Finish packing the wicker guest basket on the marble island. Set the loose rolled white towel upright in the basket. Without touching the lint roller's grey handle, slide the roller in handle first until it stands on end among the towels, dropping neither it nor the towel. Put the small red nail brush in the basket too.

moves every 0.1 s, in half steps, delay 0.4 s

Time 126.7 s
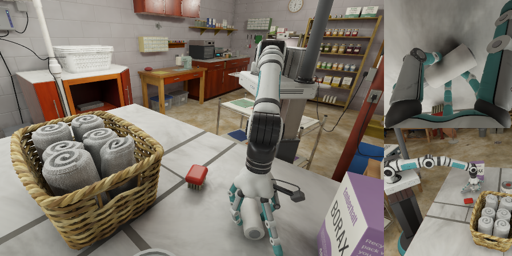C526 R543606341499600491400500508053t500465647i613463629m520528647r480528647l387464629e573510439

Ri493502506l506502505
Rt500513495i494502505m495490496r505490496l506502505
Ri494502505l506502505
Rl506502504
R504496505
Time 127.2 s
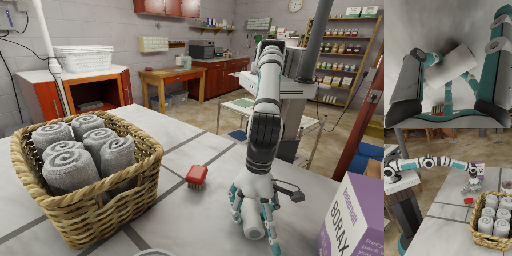C526 R543606341499600491400500508050t500468646i607465635m519528646r481528646l393465634e573510439

hold
Rl505501503
Rl506502503
hold
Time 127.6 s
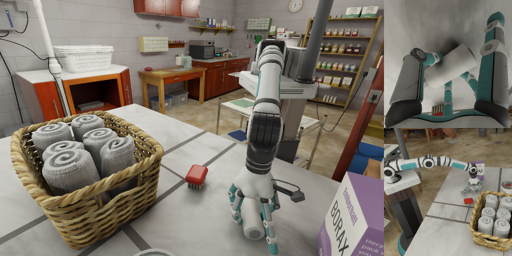C526 R543606341499600491400500508050t500468646i601467639m519528646r481528646l400468640e573510439

R501488505500498500500
R503472506500494500500m496489496r504490496l504501502
R505456508500484500500
R506444510500468500500
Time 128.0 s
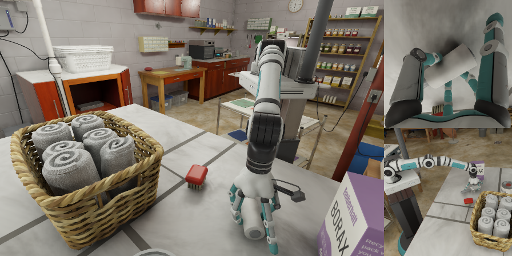C526 R543606341499600491400500508050t500468646i600467640m519528646r481528646l406469643e574510439

R508450514500454500500
R509470517500444500500
R509490517500440500500
R509496517500440500500
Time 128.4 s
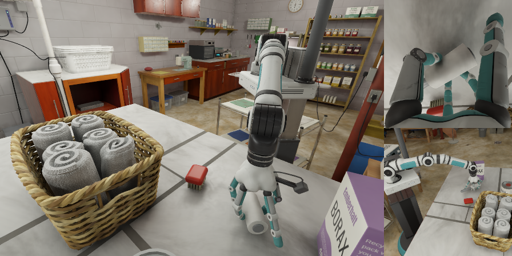C526 R544600341500600491400500498050t500467646i600467640m519527646r481527646l410470645e574505439

R509496517500440500500
R509498517500440500500
R509498517500440500500r503490497
R510496515500440500500
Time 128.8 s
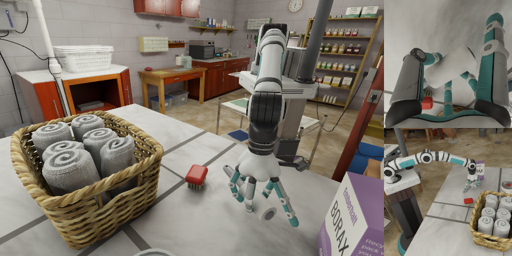C526 R545595344504600492410500456050t500467646i600467640m519527646r481527646l410471645e573497441

R510496515500440500500
R511498516500440500500
R510498518500440500500
R509498517500440500500
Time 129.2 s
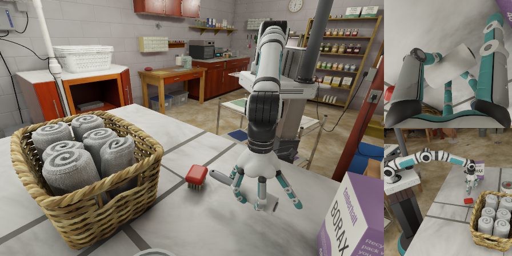C526 R547595347507600495439500421050t500467646i600467640m519527646r481527646l410471645e573495441

R510498515500438500500
R510498515500438500500
R510498515500440500500
R511498516500440500500
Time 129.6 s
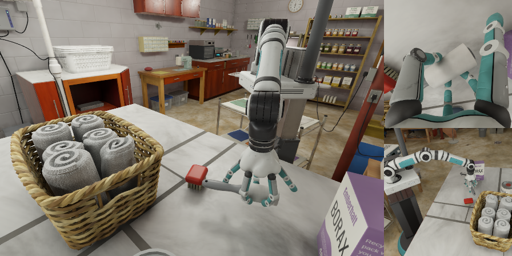C526 R549595350509600498481500402050t500467646i600467640m519527646r480527646l410471645e574494442

R510506515499444502500m497489496r503489496
R508518514499448502500
R507530511500460500500
R505534508500478500500
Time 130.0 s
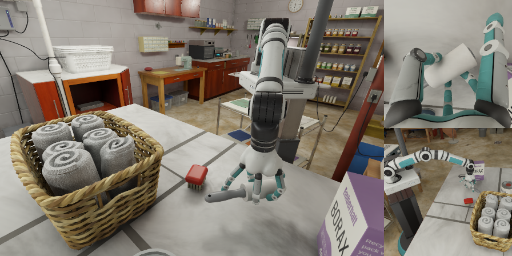C526 R551595353509600503528500404050t500467646i600467640m519527646r480527646l410471645e574493442

R503530506500490500500
R502524504500496500500
R502514504
R502504504
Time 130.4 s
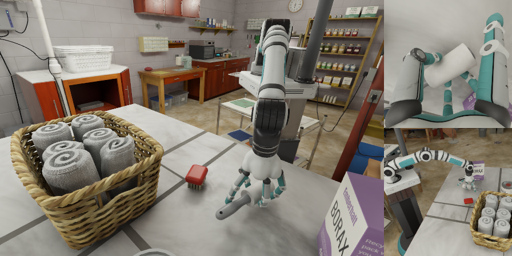C526 R552601355507600505559500419050t500467646i600467640m519527646r480527646l410471645e575494441

hold
hold
hold
hold
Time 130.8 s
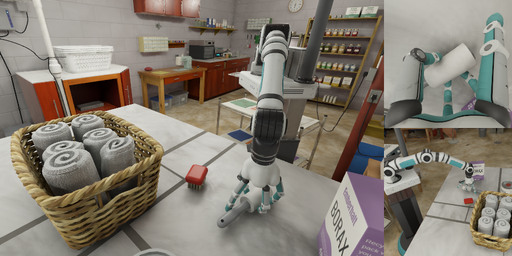C526 R552606356507600506562500421050t500467646i600467640m519527646r480527646l410471645e575497440

hold
R501498503
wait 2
Rm498489497r502489497
hold
Rt500510496m498492498r502492498
Rt500504499m499497499r501497499
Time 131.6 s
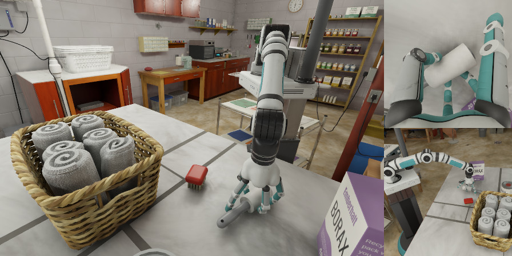C526 R552606355507600505562500421050t500467646i600467640m519527646r480527646l410471645e575498440

Rt500499500m500500499r500500499
Rm500501500r500501500
Rm501501500r499501500
Rt500500499m501501500r499501500
Rt500498500m503503500r498503500
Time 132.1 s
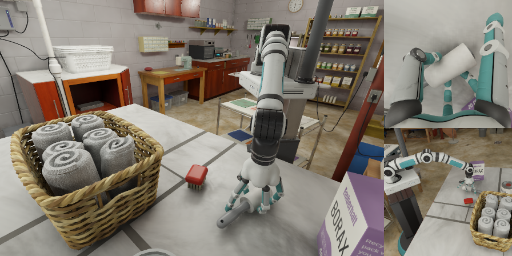C526 R552606355507600505562500421051t500466647i600467640m519527646r480527646l410471645e575498440

Rt500493500i504499497m505505500r495506500l492498496
Rt500490500i507498495m506508500r494508500l487496492
Rt500488500i510497492m507509500r493509500l485495491
Rt500489500i509497492m507510500r493510500l487496491
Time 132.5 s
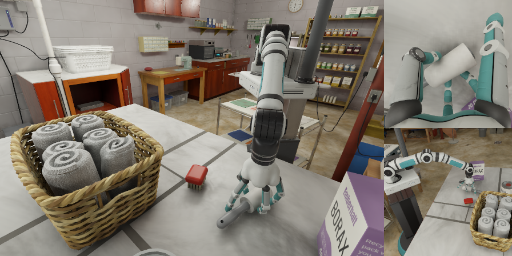C526 R552606355507600505562500421055t500464647i600467640m520529646r479529646l410471645e575498440

Rt500489500m507510500r493510500l489496491
Rt500489500m507510500r493510500l494498495
Rt500489500i504499496m507510500r493510500
Rt500489500m507510500r493510500l496499496
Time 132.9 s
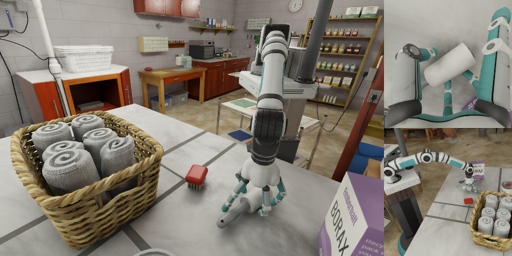C526 R552606355507600505562500421076t500453647i607465634m527537646r473537646l397466637e575498440

Rt500489500i503499498m507510500r493510500l497499497
Rt500492500
Ri504499496
Ri502499497m501501500r499501500
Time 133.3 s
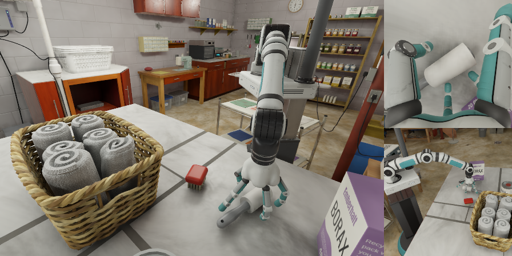C526 R552606355507600505562500421104t500440647i609465633m535549647r465549647l390464631e575498440

hold
hold
Ri501500500
hold
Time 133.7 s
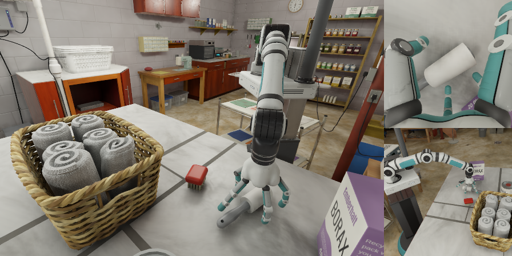C526 R552606355507600505562500421123t500430647i612464630m541557647r459557647l387463629e575498440

hold
Ri499500501
hold
R501496503
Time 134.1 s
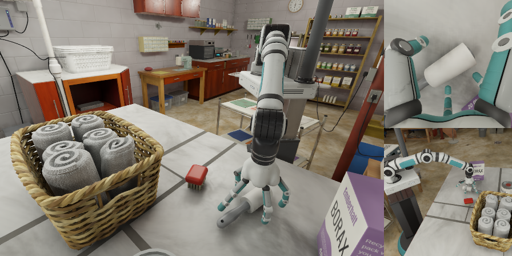C526 R552606355507600505562500421124t500430647i613463628m541557647r459557647l387463629e575498440

R501480503
R502462504499498502500
R504444505498498503500
R506434506494498506500
R508438510488492516500
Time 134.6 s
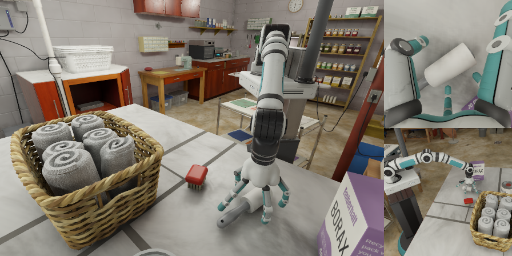C526 R552605355507600505562500421124t500430647i613463629m541557647r459557647l387463629e575498440

R512452514482488527500
R516468516477488531500
R517482515476486532500
R516488516477486535500
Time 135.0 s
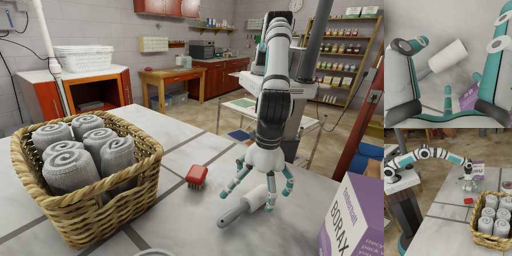C526 R552593356503600502563500422124t500430647i613463629m541557647r459557647l387463629e576488442

R516490516480488534500
R515490514482490531500
R512492512485490529500
R511494513485490529500
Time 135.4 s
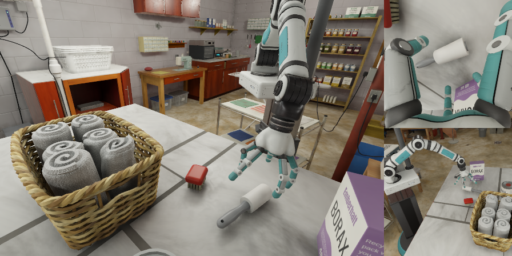C526 R555587358480597484571503429124t500430647i613463629m541557647r459557647l387463629e584469450

R512494512485492529500
R510492511486492527500
R510492511486492527500
R510494511486494527500
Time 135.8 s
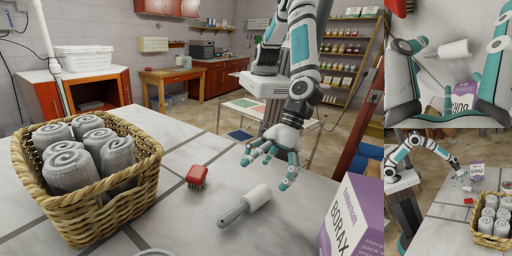C526 R557585360460587469575511435124t500430647i613463629m541557647r459557647l387463629e591461454

R505494508491496520500
R502496504495498509500
hold
hold
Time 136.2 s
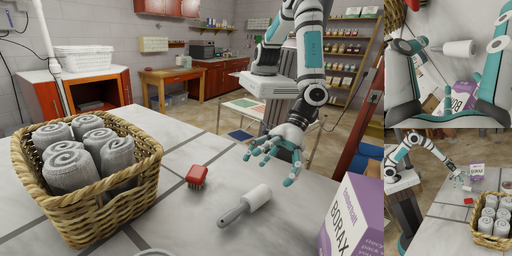C526 R559584362446573458576520438124t500430647i613463629m541557647r459557647l387463629e596460455

hold
hold
hold
R496498502
hold
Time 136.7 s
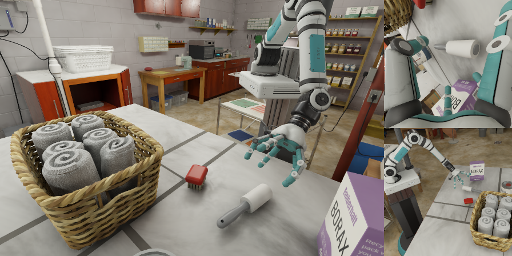C526 R560583362442568455575522438124t500430647i613463629m541557647r459557647l387463629e598460454

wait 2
Rt500498500i498501501m501501500r499501500l502501501
Rt500493501i492503507m504506501r496505501l508503507
Rt500488501i483506513m508511501r492511501l518506513
Rt500484500i477507514m510514500r490514500l523507515
Rt500489499i480506511m508511499r492511499l520506511
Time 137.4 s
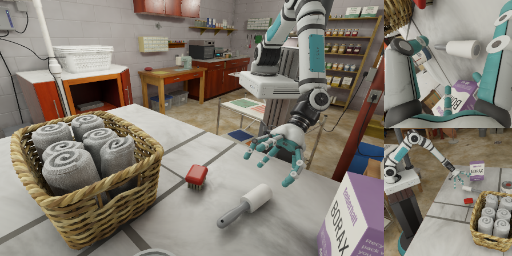C526 R559583362442568455575522438124t500430647i613463629m541557647r459557647l387463629e598460454

Rt500492499l512504506
hold
hold
R501500503t500501500i498501501m500499500r501499500l502500501
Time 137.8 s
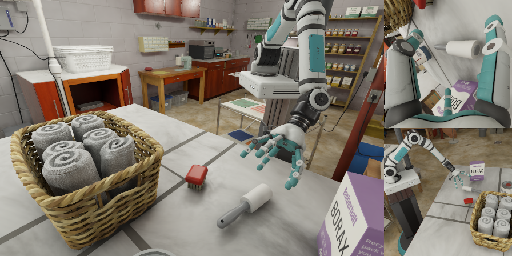C526 R559583362442568455575522438155t500415648i594470643m550569647r450569647l406469643e598460454

R499502502t500505500i495502500m497496500r503496500l504501500
R499504502i494502500m497496500r503496500l505502500
R499506502t500504500m497496500r503496500l504502500
R497508501t500503500i495501500m497496500r503496500l504502500
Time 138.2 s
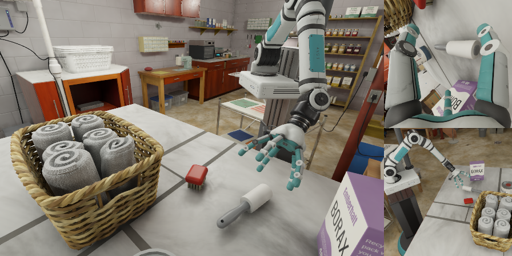C526 R559583362442568455575522438158t500410647i586472646m553573646r447573646l414472646e598460454

R497510501t500503500i495502500m497496500r503496500l505501500
R496512500t500503500i495502500m497496500r503496500l504501500
R496514500t500503500i495502500m497496500r503496500l504501500
R496514500t500503500i495501500m497496500r503496500l504501500
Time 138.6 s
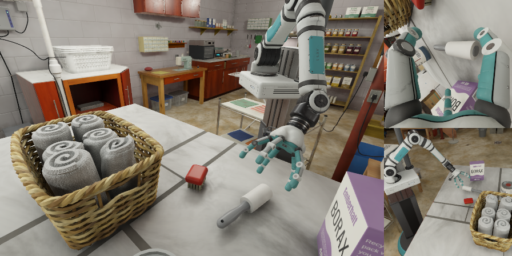C526 R559585362442568455575523438153t500415647i580474646m550568647r451568647l419474647e598461453

R496514500t500503500i495501500m497497500r503496500l504501500
R496516500t500503500i495502500m497496500r503496500l504501500
R496518500t500504500i495502500m497496500r503496500l504501500
R496516500t500504500i495502500m498496500r503496500l504501500
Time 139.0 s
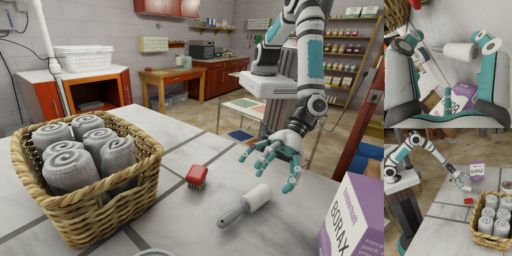C526 R558588362442568455575522438141t500420647i573476647m546563647r454563647l425476647e597463452

R494516499t500504500i495502500m497496500r503496500l504502500
R494516499t500504500i495502500m497496500r503496500l504502500
R496516500t500504500i495502500m497496500r503496500l504502500
R496516500t500504500i495501500m497496500r503496500l504501500
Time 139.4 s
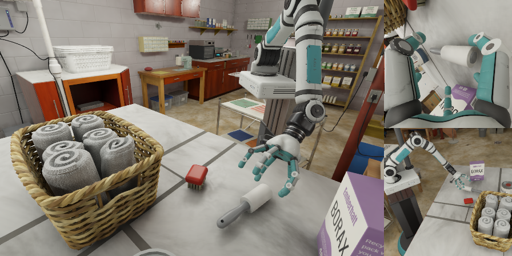C526 R557592361442568455575522438131t500424647i568478646m542559647r458558647l430477647e597466450

R496512500t500504500i495501500m497496500r503496500l504501500
R496510500t500504500i495501500m497496500r503496500l504501500
R497512501t500504500i495502500m497496500r503496500l504501500
R499510502t500504500i495502500m497496500r503496500l505501500
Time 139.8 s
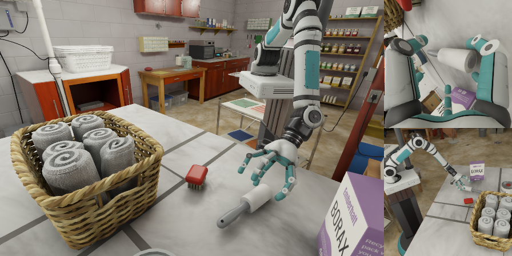C526 R556596360442568455575522438120t500429647i562480646m539554647r461553647l434479647e596469448

R499506502t500504500i495502500m497496500r503496500l505501500
R499504502t500504500i495502500m497496500r503496500l505502500
R498504503t500504500i495501500m497496500r503496500l505502500
R499502502t500504500i495501500m497496500r503496500l505502500
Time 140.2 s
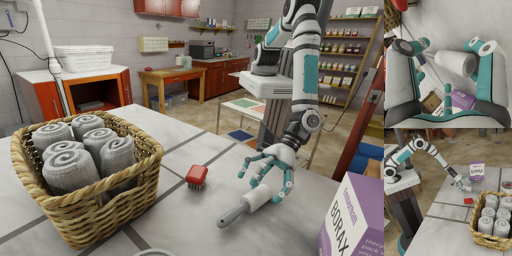C526 R555599360442568455575523438109t500434647i556482646m536550647r464549647l438480647e595472446

R501502503t500504500i495501500m497496500r503496500l505502500
R501502503t500504500i495502500m497496500r503496500l505502500
Rt500504500i496502500m497496500r503496500l505502500
R499502502t500505500i495502500m497496500r503496500l505501500
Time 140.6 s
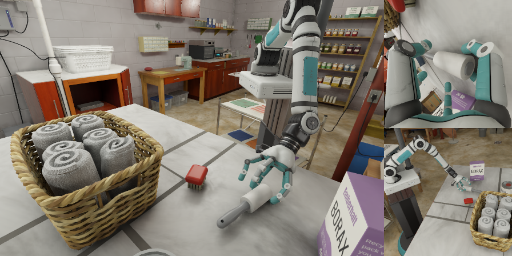C526 R555601360442568455575522438099t500439647i551483646m533545647r468544647l444482647e595473445

Rt500505500i500501500m500499500r503496500l505501500
R501500503t500505500i501500500m501500500r503496500l505501500
R501500503t500505500r503496500l505502500
Rt500505500r503496500l505502500
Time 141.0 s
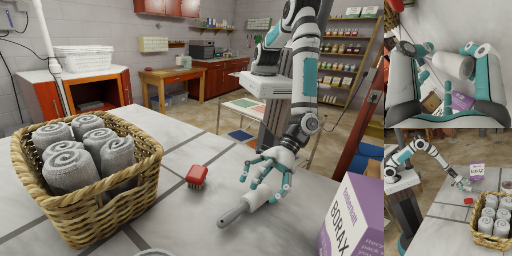C526 R555601360442568455575522438089t500443647i546485647m530541647r471540647l450484647e595474445

Rt500506500r503496500l505502500
Rt500506500r503496500l505502500
Rt500506500r503496500l505502500
Rt500506500r503496500l505502500
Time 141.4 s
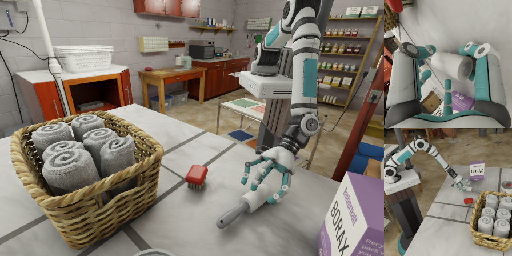C526 R555602360442568455575522438081t500450647i546485647m530541647r474536647l455485647e595474445

Rt500506500r503496500l505502500
Rt500506500r503496500l505501500
Rt500506500r503496500l505501500
Rt500506500r503496500l505501500
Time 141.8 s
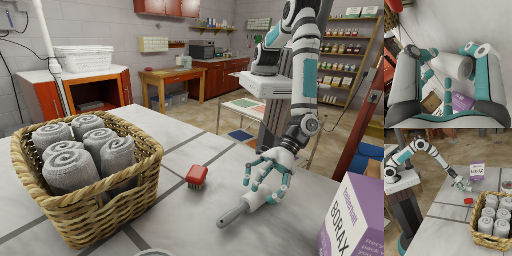C526 R555602360442568455575522438072t500457647i546485647m530541647r477531647l461487647e595474445

Rt500506500r503496500l505502500
Rt500506500r503496500l505502500
Rt500506500r503496500l505502500
Rt500506500r503496500l505502500
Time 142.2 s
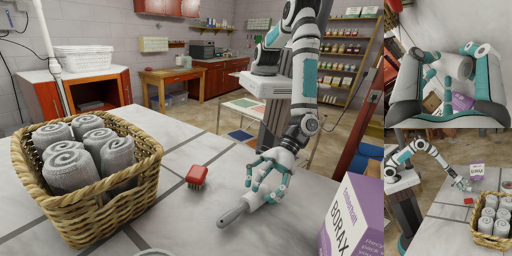C526 R555602360442568455575522438063t500464647i546485647m530541647r481526647l467489647e595474445

Rt500506500r503496500l505502500
Rt500506500r503496500l505502500
Rt500506500r500500499l505502500
Rt500501499r500500499l506502500
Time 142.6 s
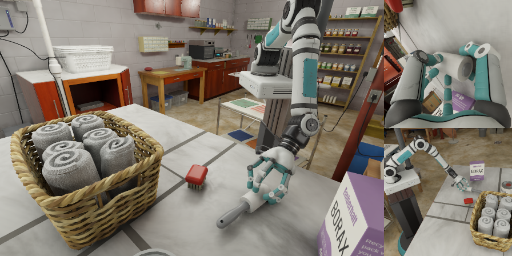C526 R555602360442568455575522438055t500472647i546485647m530541647r484522647l472491647e595474445

Rl506502500
Rt500504499i499500500m499499500r501498499l502500499
Rt500509496i492503498m494492498r506492496l509502495
Rt500509497
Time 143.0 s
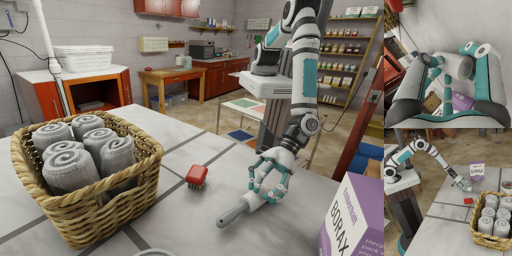C526 R555602360442568455575522438051t500476648i546485647m530541647r485521647l478493647e595474445

Ri493503499
Rt500508497i493503499m494491498r505492496l509503495
Rt500509496i492503498m494490498r506491495l510503495
Rt500510496i490503498m493489498r507490495l510503495
Rt500510495i489504498m492488497r508489494l511504495
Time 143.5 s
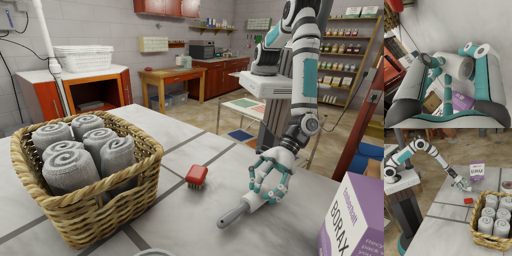C526 R555602359442568455575523438048t500478647i544486646m529541646r486520646l480494646e595474445

Rt500511495i488504497m491487497r508488493l512504494
Rt500512494i487505496m491486496r509487492l513504493
Rt500513494i486505496m490485496r510486492l514505493
Rt500513493i485506496m489484495r510485491
Rt500514492i484506495m489482494r511484490l515505492
R500494504t500515492i483507495m488481494r512483489l516505491e499496497
R500478504i482507495m488480494e499480497
R498462503e499466497
R498450503i481508494r513487490l507503496e500458500
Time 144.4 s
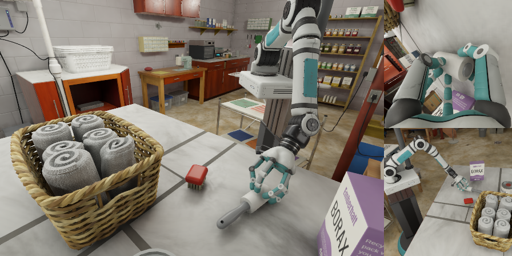C526 R555601359442567454575523438046t500480646i542486646m528540646r486519646l482495645e595474445

R501446503t500507496i487507496m492485496r509497496l497500502e501456503
R501452503r509499497l495499503e502460501
R501460503t500508495i485508495m491482494r511498496l496499502e502466497
R499460502i485509495r511498496l508502495e500466496
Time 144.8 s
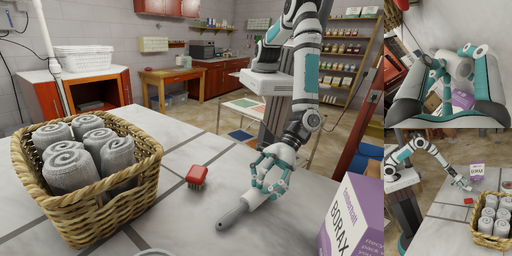C526 R555597360442568455575523438039t500483645i542485646m527539646r487513644l489497642e595469445

R499458502t500509495i483510494m490480493r512496494l511503492e502464497
R501462503t500509495i482510494m489478493r513496494l511503493e500468496
R501476503l506502496e501480494
Ri482511494r513496494
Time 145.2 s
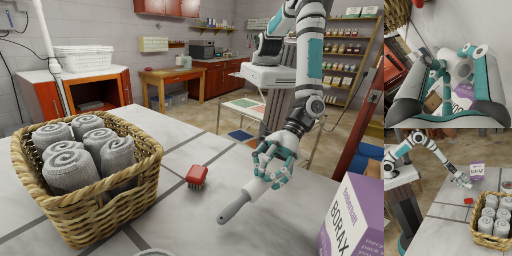C526 R555587360443568455575522438037t500484644i541485645m527539646r488512643l487496643e595459446

Ri482511493m490479493l505501497
Rt500508496i482512493r514496494
Rr514497494
hold
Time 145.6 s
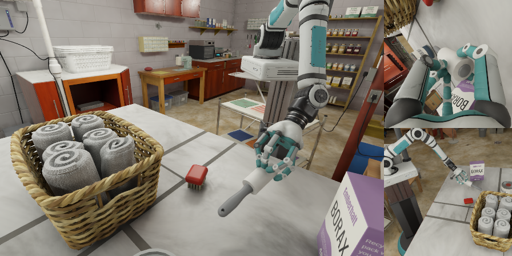C526 R555579360443568455575522438037t500485644i541485645m527539646r488513643l492498640e595452445

R497492505498502499500
R490480508495506497500t500507496i482513493r514497494l504500498
R479460511491512492500
R468440516487520487500
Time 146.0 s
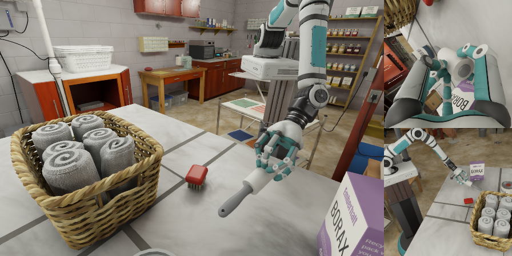C526 R555579359443568455575522438037t500485644i541485645m528539646r489513644l492498640e595452445

R457420518484526484500i483513493m490478493r514497494
R447404522479530481500i483514493r514498494
R445394523476534479500t500506497l503500498
R443392526478536478500i484514493m491479493
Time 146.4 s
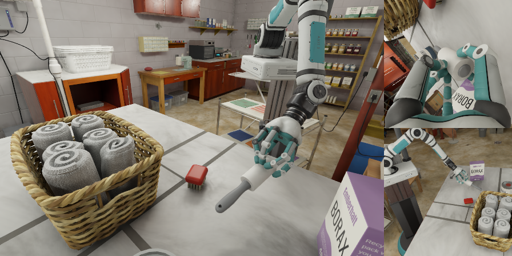C526 R553575361442568455573518434037t500485644i541485645m528539646r489513644l492498640e594448447

R441394525478536478500i484514494r513497494
R441394525476536479500i484515494m491478493
R439396524474538478500m490478492
R433402527474542478500
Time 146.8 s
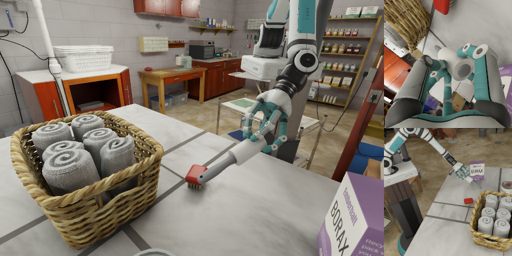C526 R542555365443570457557496418037t500485644i541485645m528539646r489514644l492498640e589434458

R429412530472546476500m491478493r513497495
R429424530470548475500t500505497
R427436529470548475500
R426448531470548475500l502500499
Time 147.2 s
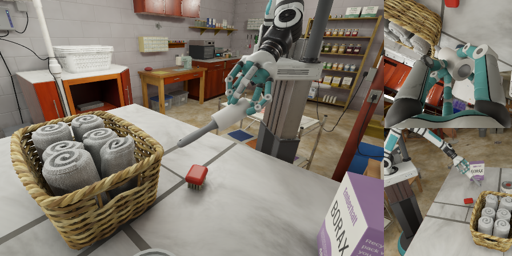C526 R528532370444573460529472408037t500485644i541485645m528539646r489514644l492498640e586423472

R426456531472548476500
R428466532472548476500t501505497i484516493r512497494
R428474532471548478500t501505497
R428480532471548478500t501505497
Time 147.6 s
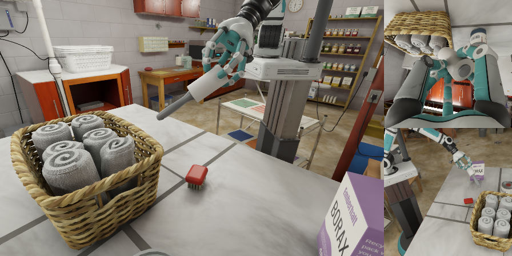C526 R512516376445575464489451414037t500485644i541485645m528539646r489514644l492498640e582418480

R428486532471550478500i485515494r512497495
R428490532472550481500t501505498
R429492530472550481500t501505498
R429490530472550481500t501505498
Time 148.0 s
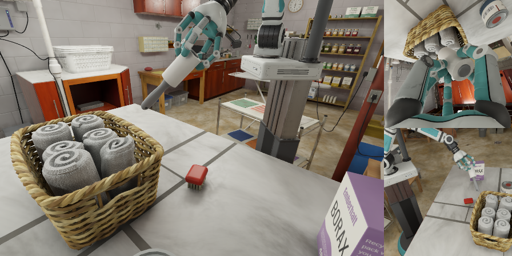C526 R495508383446578468450440438037t500485644i541485645m528539646r489514644l492498640e577418483

R428490532472550481500t501505497i484515493
R428490532472550481500t501505497
R428492532473550482500t501505497
R428492532473550482500t501505498
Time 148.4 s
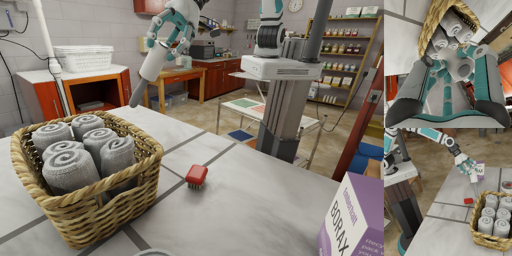C526 R478506389447580471423441477037t500485645i541485645m528539646r489514644l492498640e570421483

R428494532473552482500t501504498
R427502529473552482500t501504498i485515494
R431520522478546482500t501505497
R442546515489532484500t501505497
